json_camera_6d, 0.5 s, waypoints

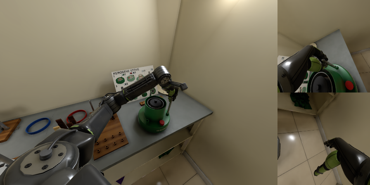R 383 817 448, 11 91 40, 49 -40 77, 96, tips 15 -12 123, 21 106 124, 4 106 125, -13 107 122, -28 104 102. L 202 42 578, 5 81 58, -75 41 -51, 1, tips 14 -39 125, 25 -57 127, 6 -53 125, -10 -43 56, -22 -42 51. Base. Head 34 35. Camera 1437, 0 -82 -57
{"right": {"position": [0.383, 0.817, 0.448], "rotation": [-0.863, -0.112, 0.492, 0.493, -0.397, 0.774], "gripper": 0.096, "thumb": [0.015, -0.012, 0.123], "index": [0.021, 0.106, 0.124], "middle": [0.004, 0.106, 0.125], "ring": [-0.013, 0.107, 0.122], "little": [-0.028, 0.104, 0.102]}, "left": {"position": [0.202, 0.042, 0.578], "rotation": [0.658, 0.413, -0.629, -0.751, 0.414, -0.514], "gripper": 0.001, "thumb": [0.014, -0.039, 0.125], "index": [0.025, -0.057, 0.127], "middle": [0.006, -0.053, 0.125], "ring": [-0.010, -0.043, 0.056], "little": [-0.022, -0.042, 0.051]}, "base": [0.000, 0.000, 0.000], "head": [0.593, 0.610]}

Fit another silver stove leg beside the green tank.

{"right": {"position": [0.383, 0.817, 0.448], "rotation": [-0.863, -0.111, 0.493, 0.493, -0.398, 0.774], "gripper": 0.096, "thumb": [0.015, -0.012, 0.123], "index": [0.021, 0.106, 0.124], "middle": [0.004, 0.106, 0.125], "ring": [-0.013, 0.107, 0.122], "little": [-0.028, 0.104, 0.102]}, "left": {"position": [0.203, 0.040, 0.585], "rotation": [0.658, 0.398, -0.640, -0.749, 0.434, -0.500], "gripper": 0.001, "thumb": [0.019, -0.051, 0.121], "index": [0.022, -0.046, 0.122], "middle": [0.006, -0.053, 0.124], "ring": [-0.010, -0.043, 0.056], "little": [-0.022, -0.042, 0.051]}, "base": [0.000, 0.000, 0.000], "head": [0.593, 0.610]}
